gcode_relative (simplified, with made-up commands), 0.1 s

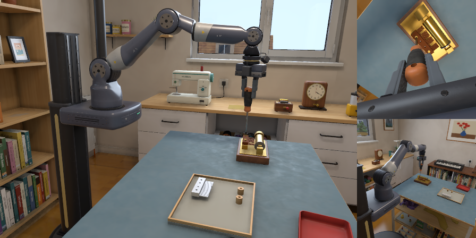R 697 41 242, 1 1 -100, 94 -35 0, 31. Base. Camera 779 -1085 422, -31 92 -26, 95 32 2

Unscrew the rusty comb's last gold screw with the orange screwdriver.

G91 G1 X0.5 Y0.5 Z-0.4 A-0.2 B-0.1 C11.7 S21.4
